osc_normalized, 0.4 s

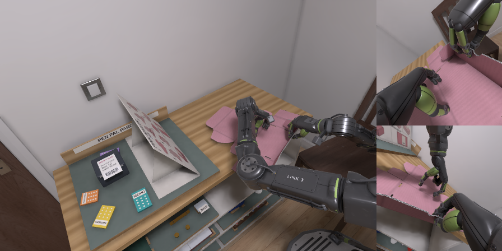R 441 -17 57, 32 -1 -95, 94 8 32, 0, tips 14 39 124, 25 49 125, 6 54 124, -10 43 56, -22 42 51. L 559 53 41, 0 0 -100, -19 98 0, 62, tips 14 -8 125, 23 -85 125, 6 -85 125, -10 -40 66, -22 -40 59. Base. Camera 29 669 785, 68 -32 -66, -51 -85 -12

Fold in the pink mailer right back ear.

[-0.005, -0.004, 0.001, 0.000, 0.000, 0.000, 1.00, 0.000, 0.000, 0.000, 0.000, 0.000, 0.000, 0.000, 0.000, 0.000, 0.000, 0.000, 0.000, 0.000, 0.000, 0.000, 0.000, 0.000, 0.000, 0.000, 0.000, 0.000, -0.29, 0.000, 0.000, 0.000, 0.000, 0.000, 0.000, 0.000, 0.000, 0.000, 0.000, 0.000, 0.000, 0.000, 0.000, 0.000, 0.000, 0.000, 0.000]
